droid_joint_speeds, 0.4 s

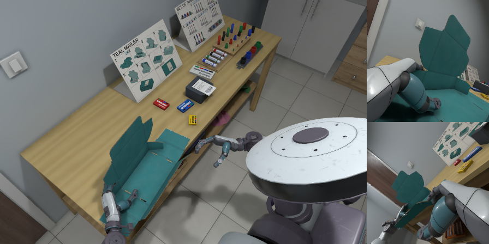R joints -7 38 7 112 137 -41 -23, 448 -253 815, 8 99 -9, 99 -7 8, 90, tips 21 3 153, 30 113 155, 6 114 155. L joints 22 21 -7 106 85 -36 -9, 644 90 802, 18 -88 -44, -93 0 -38, 68, tips 36 -17 153, 30 -107 154, 6 -105 154. Torso joints 453. Base. Camera 155 358 1920, 36 -50 -79, -80 -61 2

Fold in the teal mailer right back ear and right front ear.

[0.40, 0.54, -0.43, 0.01, -0.36, 0.41, 0.44, 0.36, 0.002, 0.014, -0.001, 0.000, -0.018, -0.001, 0.000, -0.018, 0.000, -0.01, 0.00, 0.00, 0.00, 0.01, 0.00, -0.01, 0.37, 0.000, 0.000, 0.000, 0.000, 0.000, 0.000, 0.000, 0.000, 0.000, 0.003, 0.000, 0.000, 0.000]
